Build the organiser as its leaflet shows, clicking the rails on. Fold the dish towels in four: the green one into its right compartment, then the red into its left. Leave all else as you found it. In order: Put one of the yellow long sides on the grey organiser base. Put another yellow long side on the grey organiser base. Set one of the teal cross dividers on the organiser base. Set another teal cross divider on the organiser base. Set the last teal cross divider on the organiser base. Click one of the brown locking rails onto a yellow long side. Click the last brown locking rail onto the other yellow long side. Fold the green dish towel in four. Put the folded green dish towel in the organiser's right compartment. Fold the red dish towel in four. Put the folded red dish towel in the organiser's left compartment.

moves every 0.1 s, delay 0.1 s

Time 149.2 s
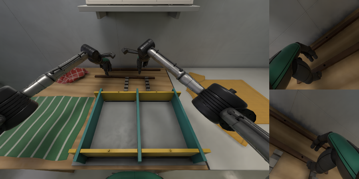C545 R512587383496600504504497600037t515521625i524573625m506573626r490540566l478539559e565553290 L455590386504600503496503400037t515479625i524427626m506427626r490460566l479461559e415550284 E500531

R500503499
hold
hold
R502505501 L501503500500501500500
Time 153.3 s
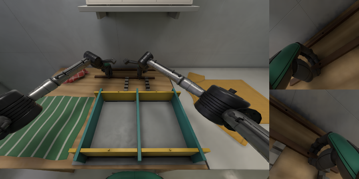C545 R513599384496600504505496600012t515531625i524558625m507558626r490543556l478542551e567554290 L455598387504600503495503400012t515471624i525444625m507444625r490458556l478458551e417553284 E500531

hold
R500491501 L500495501
R500479501 L500483501
R500463500 L500464501e496484502
R500453497 L500453498e495479503
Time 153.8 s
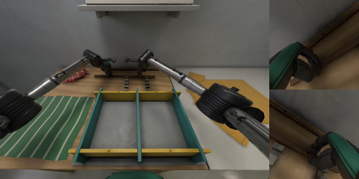C545 R513596383496600504505496600012t515531625i524558625m507558626r490543556l478542551e568552290 L455595386504600503495503400012t515471624i525443625m507444625r490457556l478458551e416552283 E500531

R503451492500499500500 L502451491501500501500
R506460485e517485500 L506460484
R511476476 L511476475
R515490467500499500500 L514490466499499500500
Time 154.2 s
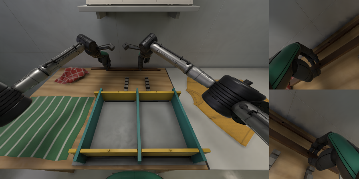C545 R514578381496600504505496600012t515531625i524558625m507558626r490543556l478542551e572546292 L456577384503600504495504400012t515471624i525444625m507444625r490457556l478458551e413545284 E500531

R517500462 L515500460
R517501462499499500500 L516500459
R516501462499499500500 L515501459499499500500
R517501462 L515501460e486502489
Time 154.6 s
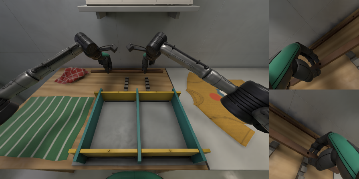C545 R520575366496600505503495600012t515531625i524558625m507558626r490543556l478542551e586549287 L462575369503600504496504400012t516471624i525443625m507444625r490457556l478458551e406547279 E500531

R517502462499499500500e531503482 L515501460499499500500e488501490
R517502462e530501481 L516501460499499500500e490501491
R517502462499499500500 L515501459499499500500
R517502462499498500500 L515502459499499500500
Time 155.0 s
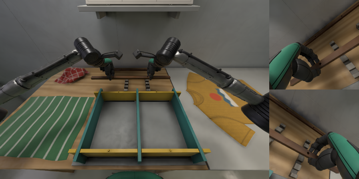C545 R527575351496600505502495600012t515531625i524558625m507558626r490543556l478542551e598550279 L469575352503600505498505400012t516471624i525443625m507444625r490457556l478458551e401548275 E500531

R517502462 L515502460
R517501463 L515501462499499500500
R514501470 L512501468
R510501478499499500500 L509501476499499500500
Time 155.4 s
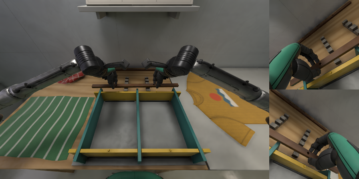C545 R533576335496600505500495600012t515531625i524558625m507558626r490543556l478542551e609551270 L476575336503600505499505400012t516471624i525443625m507444625r490457556l478458551e399549273 E500531

R506501488 L504501487
hold
hold
hold
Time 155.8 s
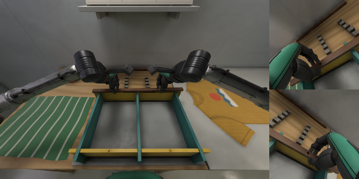C545 R536576329496600504499496600012t515531625i524558625m507558626r490543556l478542551e613551266 L478575329503600504500504400012t516471624i525443625m507444625r490457556l478458551e399550273 E500531

R500500500499501500500 L499500501
R500501501499502500500 L498500504499502500500
R499502501499502500500 L498502505
R499504501 L498504503
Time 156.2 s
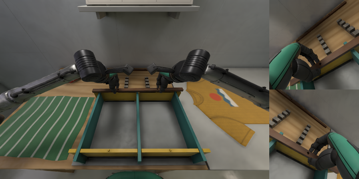C545 R536576329496600503500497600012t515531625i524558625m507558626r490543556l478542551e612551266 L478575330503600504499504400012t516471624i525443625m507444625r490457556l478458551e399550273 E500531

R500505500 L499506501
R501506500 L499506500
R501505500t501528489 L499506500
R501505500 L499505500
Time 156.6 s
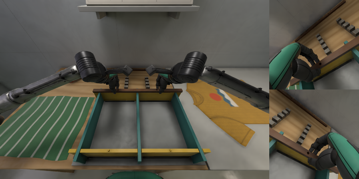C545 R535578329496600503501497600012t515531625i524558625m507558626r490543556l478542551e612552267 L478577331503600503498503400012t516471624i525443625m507444625r490457556l478458551e399551272 E500531

R501504500 L499505500
hold
R500499500 L499500500
hold
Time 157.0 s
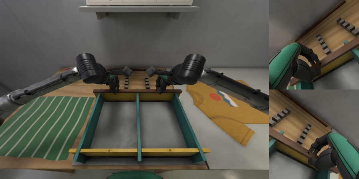C545 R536579330496600503501497600012t515531625i524558625m507558626r490543556l478542551e612552266 L478578331503600504498504400012t516471624i525443625m507444625r490457556l478458551e399551272 E500531

R500500501
L499500500
hold
hold
